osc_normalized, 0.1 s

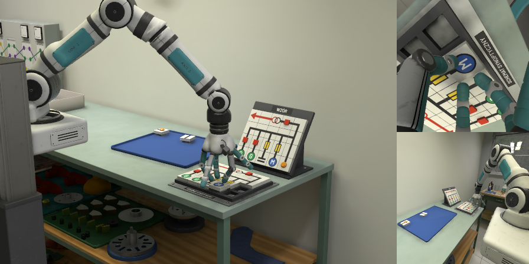R 426 -437 921, 0 0 -100, -2 100 0, 31, tips 0 -22 147, 113 -37 129, 14 19 147, -14 19 147, -113 -37 129. Base. Camera -882 -1652 1574, 68 68 -27, 70 -71 -1

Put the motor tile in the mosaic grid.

[0.001, 0.001, -0.006, 0.000, 0.000, 0.000, 0.71, 0.000, -0.057, 0.030, 0.019, 0.000, -0.019, 0.032, 0.042, 0.024, -0.023, 0.034, 0.024, -0.015, -0.005, -0.016, 0.000, 0.000, 0.000]
